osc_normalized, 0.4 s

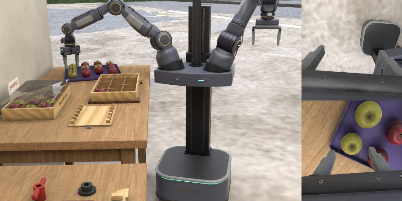R 246 -716 90, 0 0 -100, -87 50 0, 68. L 253 399 251, 0 0 -100, 0 -100 0, 110. Base. Camera 2260 349 578, -91 -26 -31, -27 96 -3

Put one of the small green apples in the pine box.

[0.001, 0.003, -0.054, 0.000, 0.000, 0.000, -0.24, 0.000, 0.000, 0.000, 0.000, 0.000, 0.000, -1.00, 0.000, 0.000, 0.000]
